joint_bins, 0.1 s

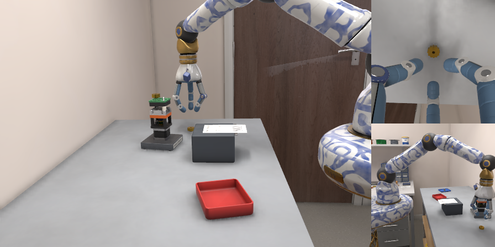R joints 38 50 -26 69 22 66 -16, 411 -457 85, 0 1 -100, 65 -76 -1, 32, tips 0 -24 146, 21 13 147, -21 12 147. Torso joints 510. Base. Camera 699 593 322, -24 -94 -26, -97 26 -4

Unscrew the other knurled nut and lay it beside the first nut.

125 127 120 122 132 138 161 59 128 128 128 128 128 128 128 128 128 128 128 128 128
